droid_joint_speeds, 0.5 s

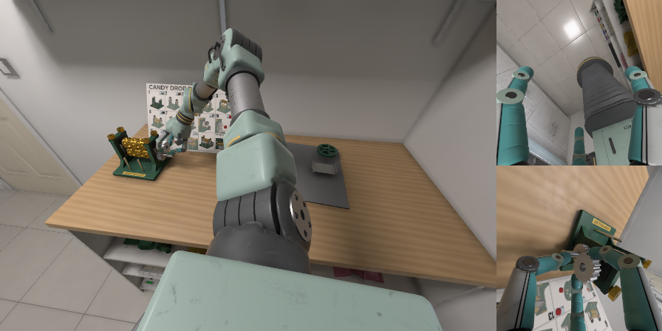R joints -33 115 -19 75 -3 37 107, 467 -642 111, 57 16 -81, 82 -15 55, 38, tips 0 -23 144, 26 10 146, -28 10 146. L joints 129 11 -94 76 -99 128 -68, 452 11 433, 0 0 -100, 0 -100 0, 142, tips 0 82 147, 71 -41 147, -71 -41 147. Torso joints 402. Base. Head -80 42. Camera 40 -86 583, 13 -73 -67, -98 -18 0

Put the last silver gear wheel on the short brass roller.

[-0.07, 0.01, 0.07, -0.04, 0.00, 0.02, 0.01, 0.84, 0.000, 0.000, 0.000, 0.000, 0.000, 0.000, 0.000, 0.000, 0.000, 0.00, 0.00, 0.00, 0.00, 0.00, 0.00, 0.00, 0.00, 0.000, 0.000, 0.000, 0.000, 0.000, 0.000, 0.000, 0.000, 0.000, 0.000, 0.000, 0.000, 0.000, 0.00, 0.00]
